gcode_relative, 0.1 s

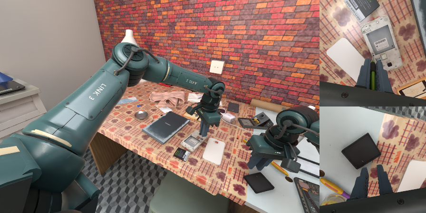R 525 -51 53, 4 11 -99, -47 88 8, 18. L 569 147 68, 1 0 -100, 73 69 1, 11. Base. Head 35 30. Camera 103 52 455, 71 49 -51, 57 -82 0

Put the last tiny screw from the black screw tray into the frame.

T1 G91 G1 X-0.5 Y-3.3 Z-0.7 A-1.4 B0.4 C3.5 S18.2
T2 G91 G1 X0.0 Y0.0 Z0.0 A0.0 B0.0 C0.0 S0.0
